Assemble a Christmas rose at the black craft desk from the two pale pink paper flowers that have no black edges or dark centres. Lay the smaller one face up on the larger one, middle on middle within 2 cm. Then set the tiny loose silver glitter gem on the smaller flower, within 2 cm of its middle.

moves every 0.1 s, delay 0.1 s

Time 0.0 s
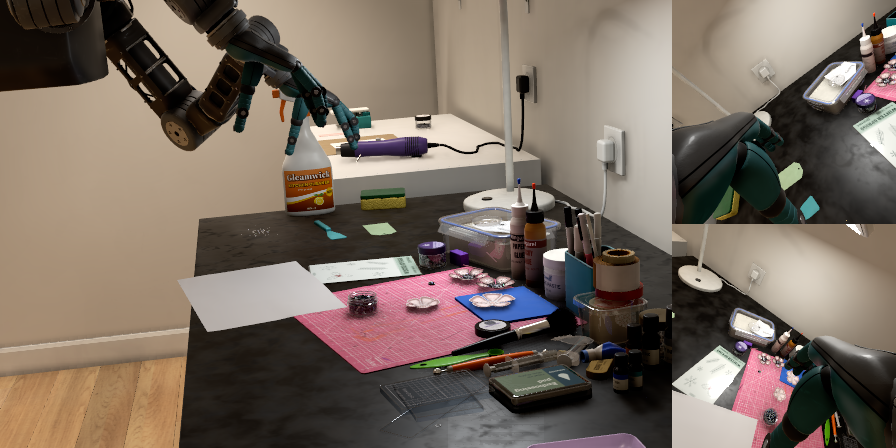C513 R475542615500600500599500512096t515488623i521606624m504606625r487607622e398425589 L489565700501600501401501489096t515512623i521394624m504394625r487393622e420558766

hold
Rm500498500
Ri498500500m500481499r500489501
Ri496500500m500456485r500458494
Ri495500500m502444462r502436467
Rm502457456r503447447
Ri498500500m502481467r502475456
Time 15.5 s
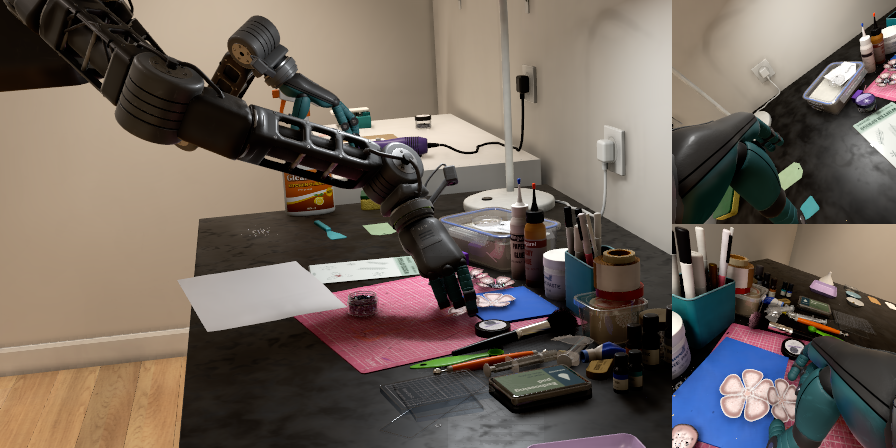C513 R538610588530595508517503402035t515512611i515581611m506544574r490541566e439528585 L489565700501600501401501489096t515512623i521394624m504394625r487393622e420558766

R500500500500500500500
R499499500
hold
hold
hold
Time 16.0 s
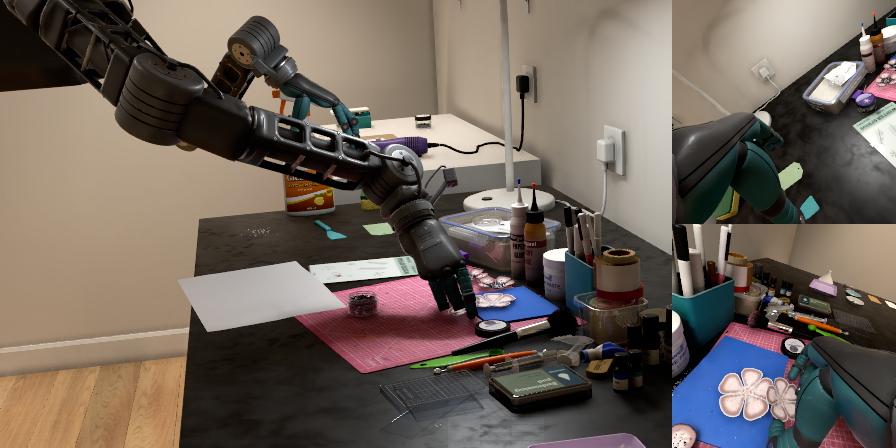C513 R538610588530595508517503402035t515512611i515581611m506544574r490541566e438528585 L489565700501600501401501489096t515512623i521394624m504394625r487393622e420558766

hold
R500501501
R500503501
R500505500
R500500500
Ri500501501
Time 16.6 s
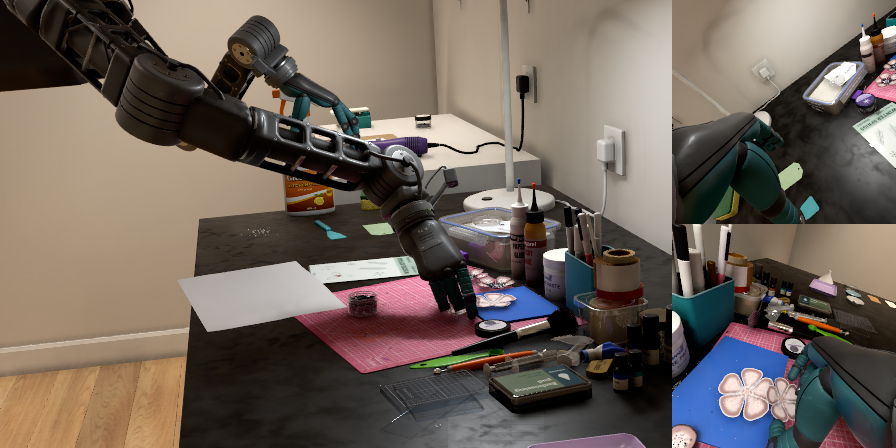C513 R538610588530595508517503402035t515512611i515581611m506544574r490541566e438529585 L489565699501600501401501489096t515512623i521394624m504394625r487393622e420558766

hold
hold
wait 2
Rt501505496i501496496
hold
Ri501496496
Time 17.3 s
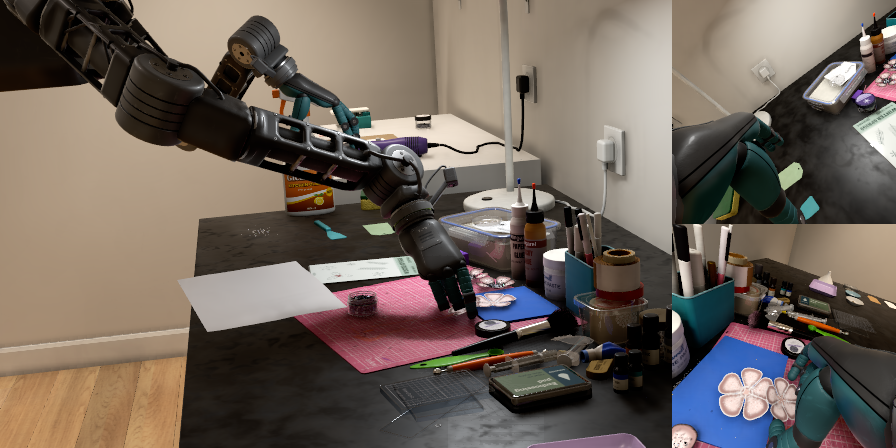C513 R538610588530595508517503402031t516515609i516579610m506544574r490541566e439529585 L489565700501600501401501489096t515512623i521394624m504394625r487393622e420558766

Rt500502499i499500500
Rt500503499i500497499m500500499r500500499
Rt500502499i500498500m500499500
Rt500502499i500497499m500500499
Rt500504499i500496499m500500497r500500497
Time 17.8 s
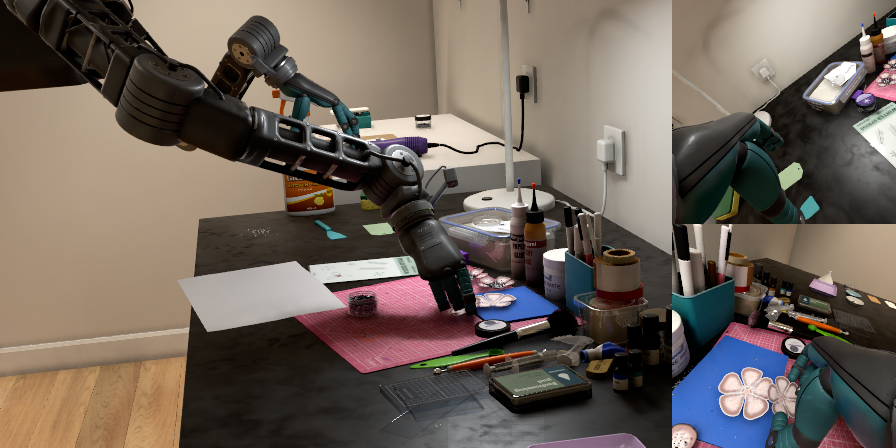C513 R538610588530595508517503402025t516519606i516575608m506543574r490541566e439529585 L489565700501600501401501489096t515512623i521394624m504394625r487393622e420558766

Rm500500497
Rm500500497r500500497
Rm500500497r500500497
Rt500502500m500500497
Ri500498500m500500497r500500497
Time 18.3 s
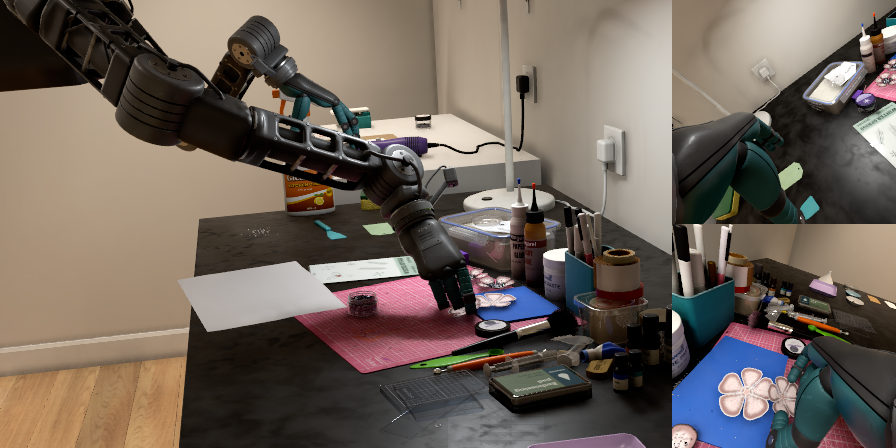C513 R538610588530595508517503402024t516520606i516574607m506543569r490541561e438529585 L489565700501600501401501489096t515512623i521394624m504394625r487393622e420558766

R500499500r500501498
R500496500t500501500i500499500r500501499
R500492500499499501500m500500501r500500501
R502489500498496502500m500500502r500500502
R504487501498493504500r500499503
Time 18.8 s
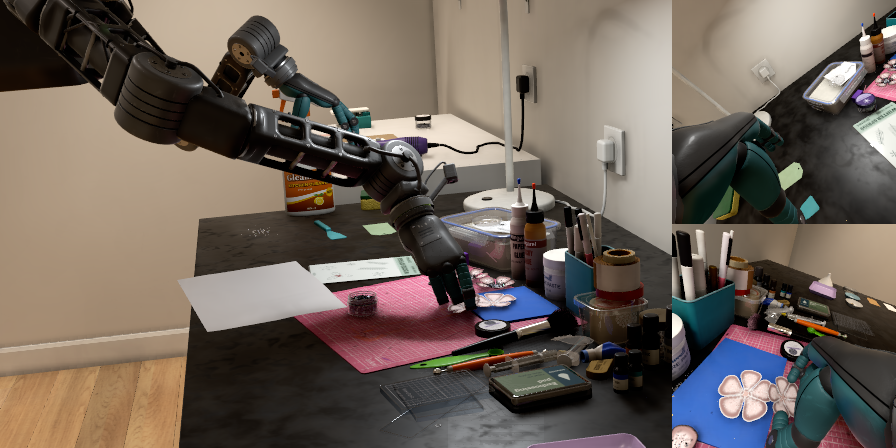C513 R538607588529596507519502402024t516520607i516574608m506543568r490541560e438527584 L488565700501600501401501489096t515512623i521394624m504394625r487393622e420558766

R507488502497489506500m500500502
R510491504496486508500m500500502r500499502
R513495505496485509500m500500503r500500502
R514499505496485509500
R515501505496485508500
